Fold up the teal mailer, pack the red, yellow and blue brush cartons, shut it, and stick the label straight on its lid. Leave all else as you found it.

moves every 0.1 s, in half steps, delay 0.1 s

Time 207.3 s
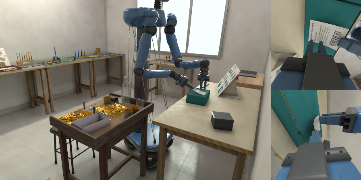C518 R635627652577547457541412477000e512589665 L653627647505600498414506550020e613578718

R498516502 L484532473
R498502502 L495530492500500500500
R498494502 L500520500505500510500
R498494502 L500508502509500517500
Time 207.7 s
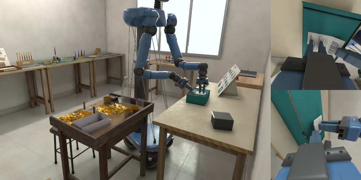C518 R635629652577547456541412477011e512589665 L651632643503600499413503550021e614576715

R494494504 L500498502
R487492507 L494488506500500498500
R473488512 L475480514498500498500
R453484515 L456482525500500502500
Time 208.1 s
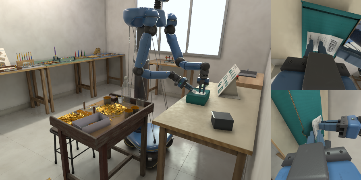C518 R632627654577547457541412477012e509588664 L648630644499600501413499550020e613577716

R424482495 L446494530502500504500
R410482474 L448506531
R439488478 L469518518502500502500
R481496491 L490524505500500500500
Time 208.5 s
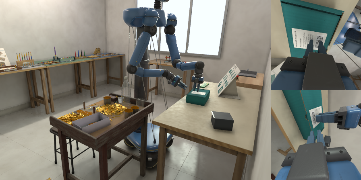C518 R616624652577547457541412477012e494582660 L638631650498600502413497550020e608582722

L502518500495500492500
L504508502491500483500
L502504502493500487500
hold
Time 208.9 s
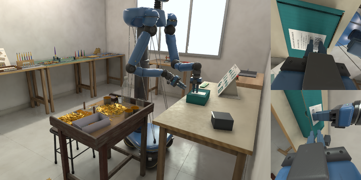C518 R616624651577547457541412477012e494582661 L638633650506600496414507550020e605584726

hold
hold
R474484468502500500540 L503464508500500498500
R450468438502500500540 L505426516500500496540
